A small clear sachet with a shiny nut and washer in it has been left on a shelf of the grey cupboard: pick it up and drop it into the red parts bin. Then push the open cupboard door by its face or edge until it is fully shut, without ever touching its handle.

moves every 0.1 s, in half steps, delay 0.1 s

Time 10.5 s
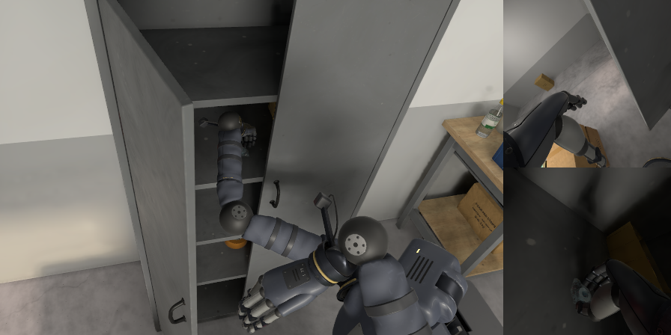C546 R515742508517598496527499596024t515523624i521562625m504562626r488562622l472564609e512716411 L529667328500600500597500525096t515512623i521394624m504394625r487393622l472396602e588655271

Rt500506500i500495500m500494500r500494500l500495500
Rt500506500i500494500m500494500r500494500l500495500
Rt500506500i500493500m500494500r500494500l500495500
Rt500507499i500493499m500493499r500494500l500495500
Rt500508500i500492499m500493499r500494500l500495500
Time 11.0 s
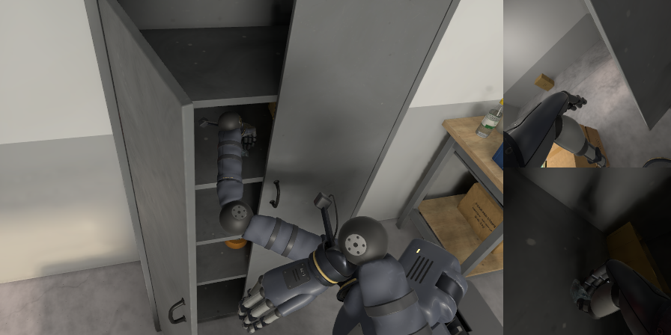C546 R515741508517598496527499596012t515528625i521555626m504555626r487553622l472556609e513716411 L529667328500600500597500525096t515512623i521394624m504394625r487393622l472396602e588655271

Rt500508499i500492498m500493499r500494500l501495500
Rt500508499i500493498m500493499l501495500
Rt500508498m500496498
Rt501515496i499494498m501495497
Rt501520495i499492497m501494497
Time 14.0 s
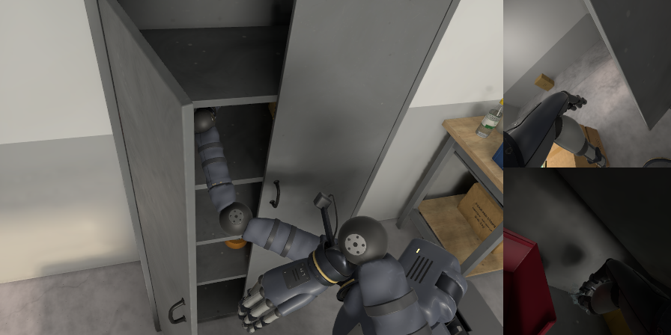C546 R480708527501576565503435576001t515533625i521549625m504550627r487547622l473549609e512721412 L529667328500600500597500525096t515512623i521394624m504394625r487393622l472396602e588655271

R431450490522476505500e500498506
R423462490518472500500
R419482488512472498500
R420500487502472496500
R436522486488476495500
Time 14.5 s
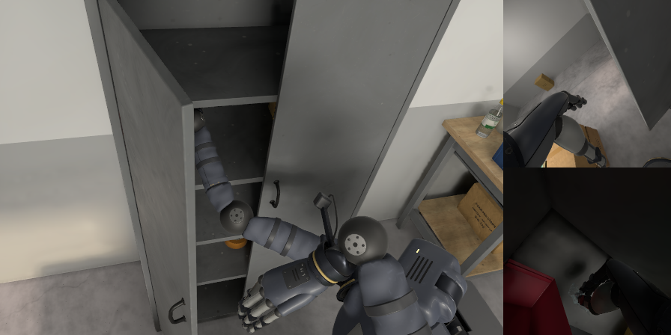C546 R459700524484568572486426566001t515533625i521548625m504550627r487547622l473549609e513719415 L529667328500600500597500525096t515512623i521394624m504394625r487393622l472396602e588655271

R454540486476480494500
R471548485471486493500
R480550483468488493500
R481550484467488492500
R480546486468488493500
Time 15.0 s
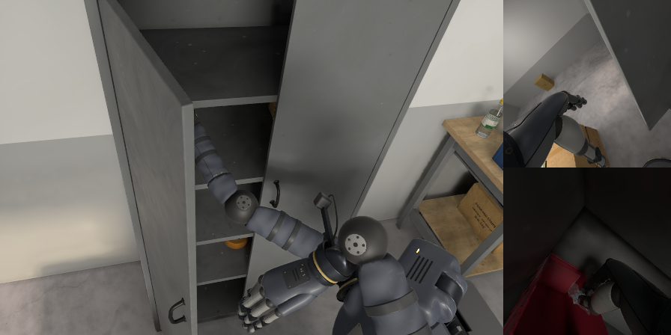C546 R450713520481585549471448580001t515533625i521548625m504550627r487547622l473549609e517712420 L529667328500600500597500525096t515512623i521394624m504394625r487393622l472396602e588655271

R481538487474488494500
R485530489480490496500
R492516494489496499500
hold
hold
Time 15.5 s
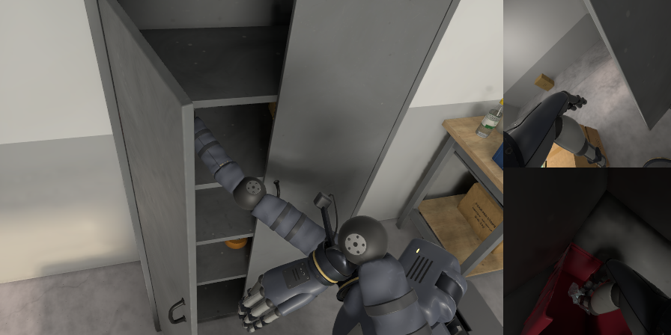C546 R446720517481592534464461585001t515533625i521548625m504550627r487547622l473549609e521709428 L529667328500600500597500525096t515512623i521394624m504394625r487393622l472396602e588655271

hold
hold
Rt501513496i500497499m500498498r500504500l499504501
Rt500502498i501512502m499511500r500510500l498514501
Rt499492499i500518501m500518499r499519501l499521501
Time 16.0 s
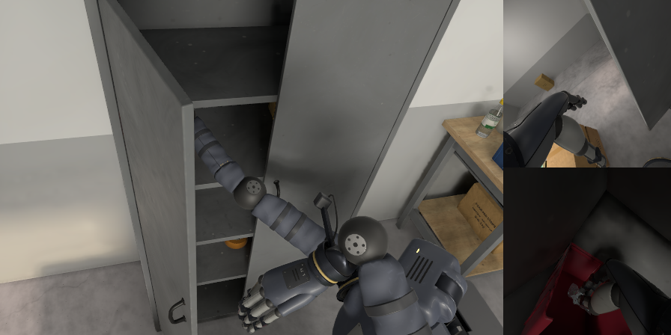C546 R446720517481592534464461585003t516534625i521551626m504553627r487551622l472554610e521709428 L529667328500600500597500525096t515512623i521394624m504394625r487393622l472396602e588655271

Rt499488500i500520501m500518499r500519500l501518499
Ri499515499m500512499
Rt500495500i500507498r501507499l501505499
Ri500502499
hold
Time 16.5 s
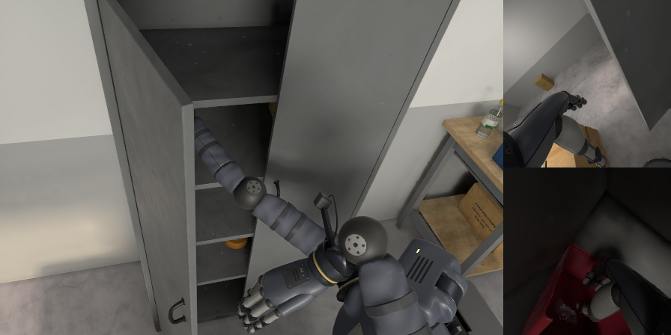C546 R446720517480592534465461585033t515523624i521570625m504571625r488571622l473573609e521709428 L529667328500600500597500525096t515512623i521394624m504394625r487393622l472396602e588655271

hold
hold
hold
R500492506507500499500
R500482513516502500500
R505470515524506503500
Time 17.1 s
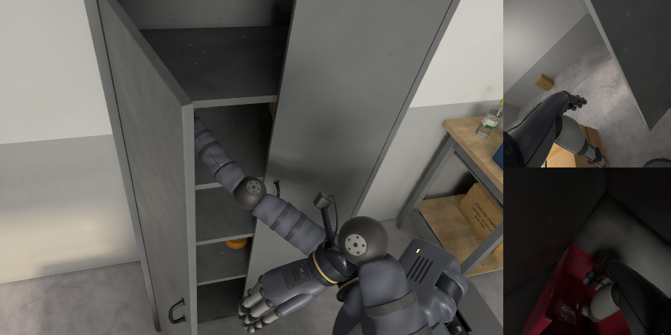C546 R446719518481591537465458584033t515523624i521571626m504571625r488571622l473573609e521710428 L529667328500600500597500525096t515512623i521394624m504394625r487393622l472396602e588655271

R508458512529508507500
R514452498532512510500
R523452481530518511500
R529454454528522502500
R536460435525526495500
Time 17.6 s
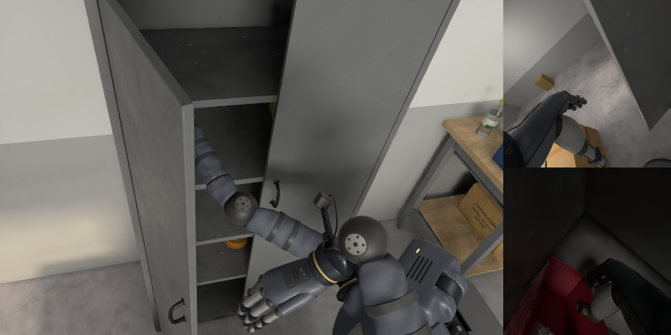C546 R450707518481576562478435573033t515523624i521571626m504571625r488571622l473573609e512717411 L529667328500600500597500525096t515512623i521394624m504394625r487393622l472396602e588655271

R546468421520528493500
R558474417518530493500
R568482416519528497500e488566418
R573490419520522502500e496576422
R572496418522516505500
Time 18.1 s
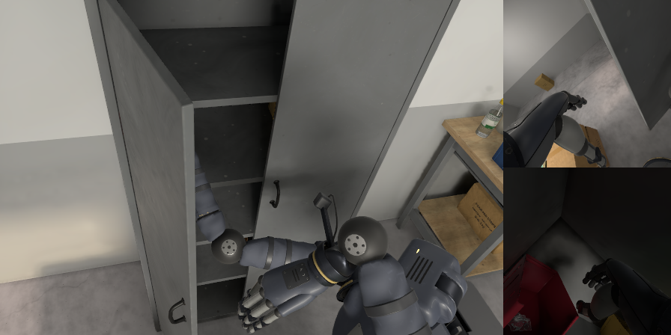C546 R466699497501562578492422562033t515523624i521571626m504571625r488571622l473573609e508733388 L529667328500600500597500525096t515512623i521394624m504394625r487393622l472396602e588655271

R568498413526512506500
R563500407529508507500
R560502404531504505500e533606443
R556506402534500503500e545628472
R552508403535496501500e558640503
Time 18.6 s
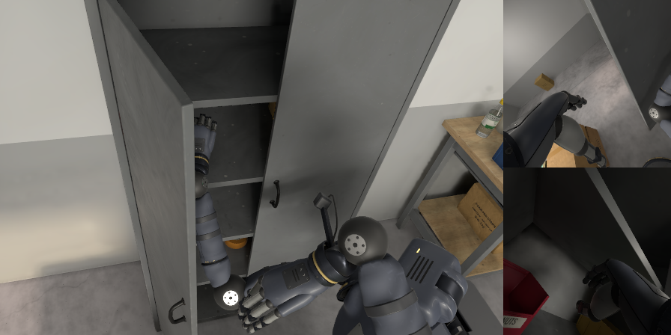C546 R484697473503539592501408539033t515523624i521571626m504571625r488571622l473573609e516761371 L529667328500600500597500525096t515512623i521394624m504394625r487393622l472396602e588656271

R547512404535492501500e569636525
R545514401536490499500e578628542
R542514398534488497500e582614556
R539516398533488496500e583596569
R536516398529488494500e578576578
